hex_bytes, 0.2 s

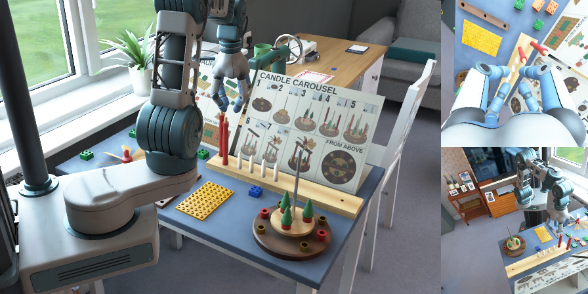R 33 510 1146, 3 100 0, 81 -2 58, 32, tips 0 -26 157, 25 0 157, 0 25 157, -26 0 157. Base. Camera 757, 0 50 87, 100 0 0

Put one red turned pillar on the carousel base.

90982389782981B67BCDB800800800800800800800800800800800800800800800
